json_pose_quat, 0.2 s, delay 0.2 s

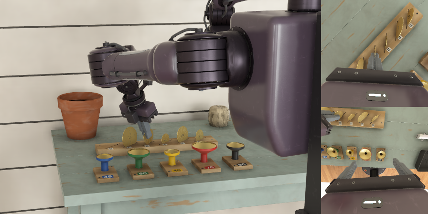R 510 -56 233, 0 0 -100, 0 -100 0, 110. L 679 106 55, 21 -37 -90, -87 -50 0, 0. Camera -846 695 544, 90 -37 -24, -38 -92 0
{"right": {"position": [0.510, -0.056, 0.233], "rotation": [0.001, 1.000, 0.000, -0.001], "gripper": 0.110}, "left": {"position": [0.679, 0.106, 0.055], "rotation": [0.111, 0.844, -0.489, 0.190], "gripper": 0.000}}

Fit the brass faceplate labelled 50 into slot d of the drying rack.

{"right": {"position": [0.509, -0.056, 0.234], "rotation": [0.001, 1.000, 0.000, 0.000]}, "left": {"position": [0.678, 0.106, 0.056], "rotation": [0.110, 0.844, -0.489, 0.191]}}
